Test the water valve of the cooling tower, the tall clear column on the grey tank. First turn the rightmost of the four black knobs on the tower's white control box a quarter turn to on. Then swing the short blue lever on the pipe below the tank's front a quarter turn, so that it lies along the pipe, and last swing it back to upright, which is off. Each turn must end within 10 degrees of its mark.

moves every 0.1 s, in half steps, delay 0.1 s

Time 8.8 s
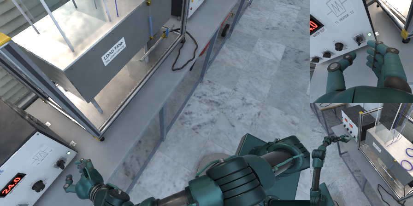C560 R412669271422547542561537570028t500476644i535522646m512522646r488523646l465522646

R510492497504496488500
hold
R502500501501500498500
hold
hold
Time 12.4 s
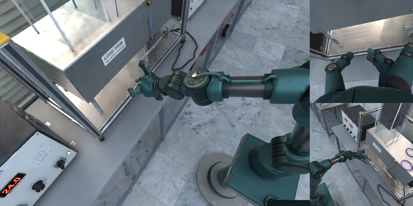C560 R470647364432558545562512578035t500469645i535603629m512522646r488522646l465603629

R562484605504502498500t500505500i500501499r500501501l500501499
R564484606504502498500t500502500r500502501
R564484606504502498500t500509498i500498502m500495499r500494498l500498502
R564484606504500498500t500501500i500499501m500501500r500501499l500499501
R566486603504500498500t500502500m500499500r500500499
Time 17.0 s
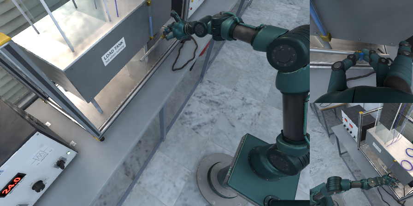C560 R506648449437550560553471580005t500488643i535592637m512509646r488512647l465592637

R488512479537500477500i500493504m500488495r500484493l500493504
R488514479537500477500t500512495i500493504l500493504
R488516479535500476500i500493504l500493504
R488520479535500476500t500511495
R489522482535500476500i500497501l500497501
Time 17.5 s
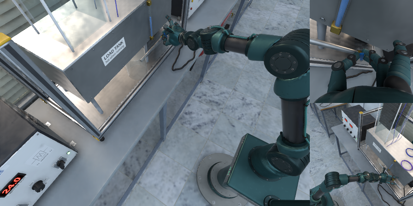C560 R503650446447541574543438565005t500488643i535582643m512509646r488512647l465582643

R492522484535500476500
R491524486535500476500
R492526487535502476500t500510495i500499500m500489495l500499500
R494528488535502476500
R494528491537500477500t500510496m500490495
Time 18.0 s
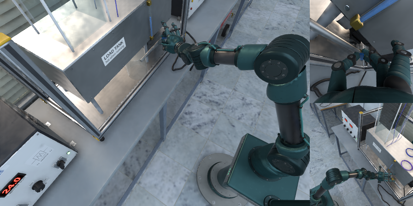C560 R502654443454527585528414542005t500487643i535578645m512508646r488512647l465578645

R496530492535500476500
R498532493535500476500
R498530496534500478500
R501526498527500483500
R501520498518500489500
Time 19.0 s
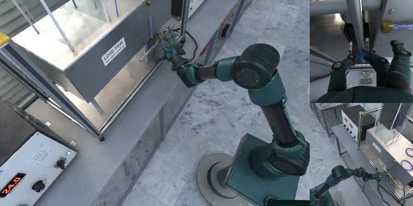C560 R501660442458503591504400505005t500487643i535578645m512508646r488513647l465578645

R500490500486500509500
R502486501479500515500
R502480501471500519500m500494497
R503478502467500521500
R505478504465500524500
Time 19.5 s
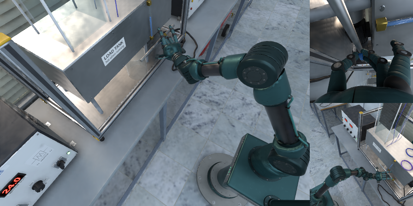C560 R501658442458512590512402518005t500485644i535578645m512506645r488511646l465578645

R505478506465500524500
R507478508465498524500t500513494r500485494
R509478509465498524500
R509480509465500524500
R509480511462500524500
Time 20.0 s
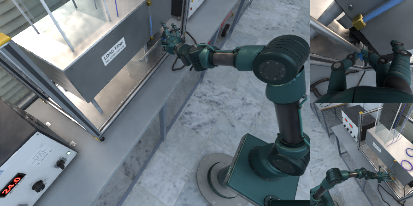C560 R502653443454529584530416545005t500485644i535578645m512506645r488511646l465578645

R511482513462500524500
R512482514465500524500
R511484515465500524500
R513486517465498524500
R514486518465498524500
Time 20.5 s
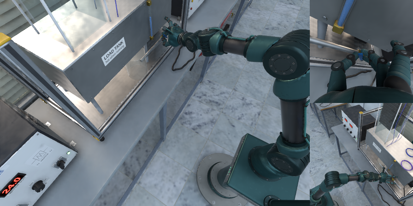C560 R503650446447543573545441567005t500485644i535578645m512506645r488510646l465578645

R514490518465500524500t500515494
R514492518465500524500
R516492519464500526500
R516494522464500526500
R515496521466500522500
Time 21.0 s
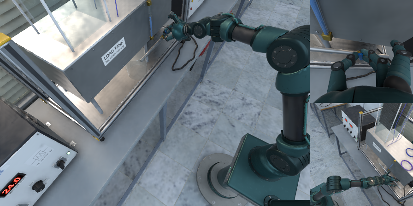C560 R506648450436551557554477581005t500485644i535578645m512506645r488510646l465578645

R514498518471500519500
R511500513478500513500
R509500509489502509500
R506500505495502504500
R505500504
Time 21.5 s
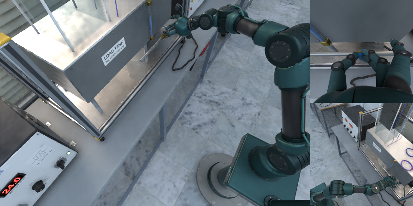C560 R508648452429553547555499584005t500485644i535578645m512507646r488510646l465578645

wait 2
R504500501t500507497m500497498r500493497
R503500500t500499500m500499500r500499500
Rm500501500r500501500
R503498500t500499500
R504498498t500499500m500501500r500501500
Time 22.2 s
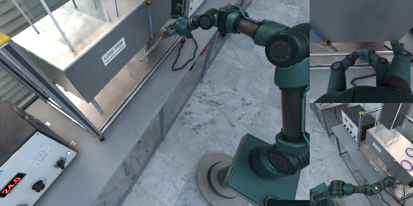C560 R508647452429553547555500583008t500483644i535578645m512508646r488511647l465578645

R505498496t500499500i500502499m500501500r500501500l500502499
R510494493t500495500i500503499m500505499r500505500l500503499
R517488487t500491500i500514493m500512499r500509500l500514493
R532476476t500488500i500517491m500517499r500512500l500517491
R548464468t500488500i500516490m500516501r500513500l500516490
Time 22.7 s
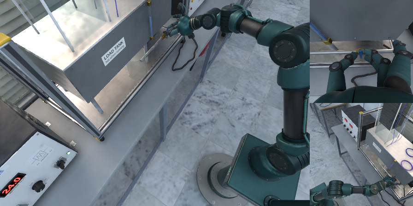C560 R511645450430553547555500583025t500477645i535589639m512519646r488519647l465589639

R562452459t500488500i500511492m500512501r500512500l500511492
R569450456t500492500
R563452457t500496500m500503500
R554462467i500504496l500504496
R530480480
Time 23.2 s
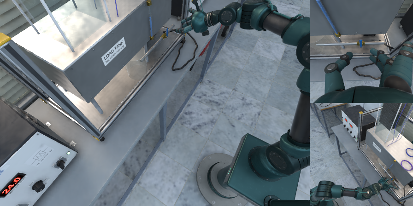C560 R527633439429553547556500583046t500467645i535600632m512531647r488531647l465600632

Ri500503497l500503497
Ri500503498l500503498
hold
Ri500503497l500503497
hold
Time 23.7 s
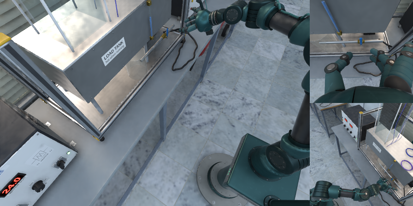C560 R528633439430553547555500583046t500467645i535602630m512531647r488531647l465602630

hold
hold
hold
hold
hold
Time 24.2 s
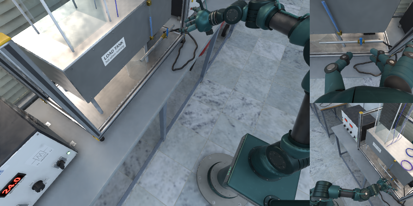C560 R528633439430553547555500583046t500467645i535603629m512531647r488531647l465603629

hold
hold
hold
hold
hold
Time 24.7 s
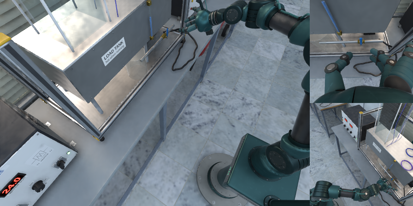C560 R528633439430553547555500583046t500467645i535603629m512531647r488531647l465603629

done
